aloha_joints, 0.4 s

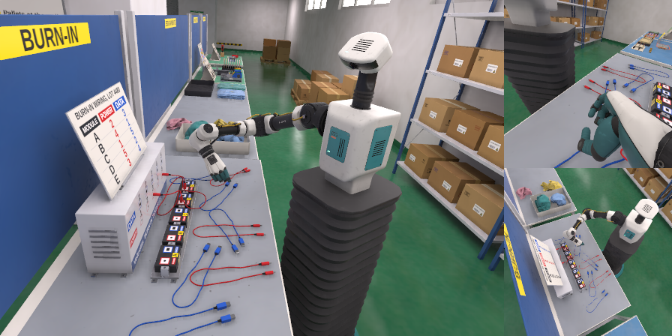R joints 2 65 98 112 -104 -53, 276 -392 963, -49 11 -87, 21 98 0, 11, tips 17 29 106, 18 66 107, 6 43 75, -10 40 66, -22 39 60. Torso joints 402. Base. Camera 881 637 1619, -52 -73 -44, -83 55 8
[0.042, 1.140, 1.707, 1.950, -1.811, -0.923, 0.11, 0.017, 0.029, 0.106, 0.018, 0.066, 0.107, 0.006, 0.043, 0.075, -0.010, 0.040, 0.066, -0.022, 0.039, 0.060, 0.402, 0.000, 0.000, 0.000]

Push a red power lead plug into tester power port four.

[0.039, 1.144, 1.706, 1.953, -1.808, -0.927, 0.12, 0.017, 0.028, 0.106, 0.017, 0.065, 0.107, 0.006, 0.043, 0.075, -0.010, 0.040, 0.065, -0.021, 0.039, 0.060, 0.402, -0.026, -0.020, 0.021]
